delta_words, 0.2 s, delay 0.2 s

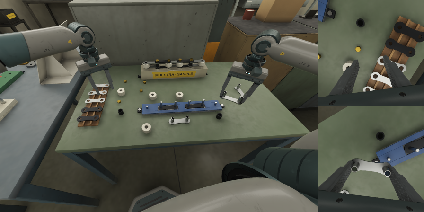R 371 436 445, 1 100 0, -86 1 51, 92. L -283 425 487, 0 100 0, -81 0 -59, 63. Camera 534, 0 75 66, 100 0 0

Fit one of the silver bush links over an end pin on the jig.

R left 86 up 2 away 11 tipnear 1 ccw 33 close 12 L right 0 tipaway 0
